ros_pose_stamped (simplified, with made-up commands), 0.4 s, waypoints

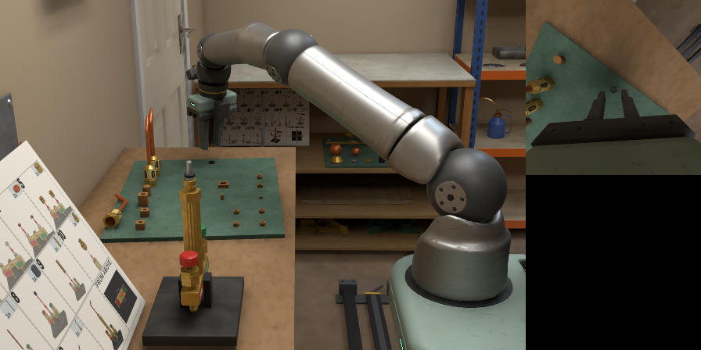R 503 -561 61, 10 -9 -99, -70 -72 0, 29. Base. Camera 291 985 549, 5 -94 -35, -100 -5 -2
pose: {position: {x: 0.5027, y: -0.5610, z: 0.0608}, orientation: {x: 0.925, y: -0.375, z: 0.062, w: 0.025}}
gripper: {position: 0.0285}
base: {forward: 0.0000, left: 0.0000, turn_left: 0.000}

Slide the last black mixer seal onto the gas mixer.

pose: {position: {x: 0.5062, y: -0.5668, z: 0.0235}, orientation: {x: 0.924, y: -0.375, z: 0.064, w: 0.026}}
base: {forward: -0.0001, left: 0.0000, turn_left: 0.000}
